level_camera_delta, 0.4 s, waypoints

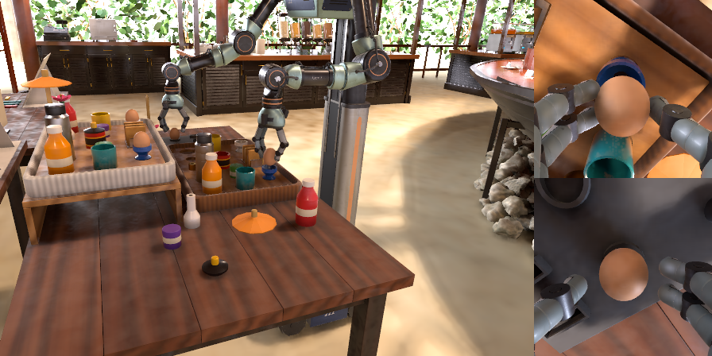R -382 437 1644, 0 100 0, -99 0 15, 55, tips 0 -37 145, 12 36 147, -12 36 147. L 21 385 1167, 0 100 0, 78 1 -63, 35, tips 0 27 146, 12 -26 147, -12 -25 146. Base. Camera 1259, 1 37 93, 100 -3 0

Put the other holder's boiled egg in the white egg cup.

R500517500499501501501t500500500i500500500m500500500 L500500500500500500485t500495499i500505499m500503499 B500500500
